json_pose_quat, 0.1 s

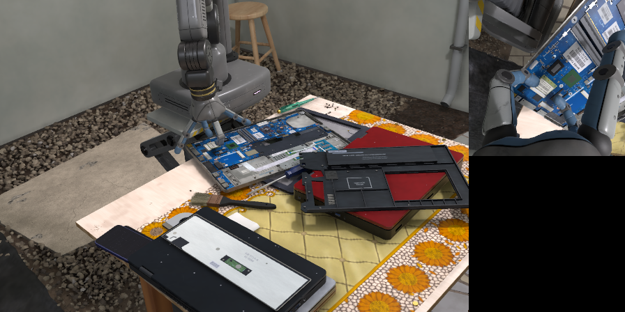R 216 -153 749, 3 9 -99, 95 -31 0, 34, tips 0 -23 111, 96 0 108, 0 24 111, -96 0 109. Camera 1120 -898 1410, -64 57 -52, 70 71 -7
{"arm": {"position": [0.216, -0.153, 0.749], "rotation": [0.028, -0.809, -0.585, -0.042], "gripper": 0.034, "thumb": [0.000, -0.023, 0.111], "index": [0.096, 0.000, 0.108], "middle": [0.000, 0.024, 0.111], "ring": [-0.096, 0.000, 0.109]}}

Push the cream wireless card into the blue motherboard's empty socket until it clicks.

{"arm": {"position": [0.217, -0.153, 0.746], "gripper": 0.014, "thumb": [0.000, -0.014, 0.111], "index": [0.096, 0.000, 0.109], "middle": [0.000, 0.014, 0.111]}}
